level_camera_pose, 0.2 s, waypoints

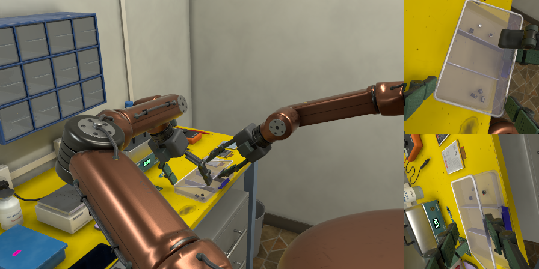R 42 546 1029, -64 67 37, 58 74 -33, 50. L -43 569 974, 39 91 18, 84 -26 -48, 118. Camera 620, -1 39 92, 100 1 0
R510637507436567537558574467050 L489642494539591518584474452118

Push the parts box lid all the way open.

L489642493539591517583474451131
